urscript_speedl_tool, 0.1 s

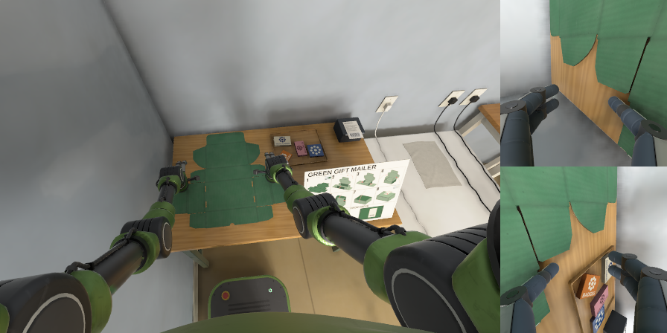R 92 971 588, -6 64 76, -5 -77 64, 73, tips 0 -46 146, 12 44 147, -12 44 147. L -315 971 540, -11 64 76, 10 77 -64, 73, tips 0 46 146, 12 -44 147, -12 -44 147. Base. Camera 1023, 0 86 51, 100 0 0

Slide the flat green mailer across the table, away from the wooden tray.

speedl(in_tool([0.018, -0.011, -0.003, 0.00, 0.00, 0.00]), a=5) # right
rq_move(108) # right
set_thumb([0.000, 0.000, 0.000]) # right
set_index([0.000, 0.000, 0.000]) # right
set_middle([0.000, 0.000, 0.000]) # right
speedl(in_tool([0.018, 0.013, -0.008, 0.00, 0.00, 0.00]), a=5) # left
rq_move(108) # left
set_thumb([0.000, 0.000, 0.000]) # left
set_index([0.000, 0.000, 0.000]) # left
set_middle([0.000, 0.000, 0.000]) # left
set_base([0.000, 0.000, 0.00])
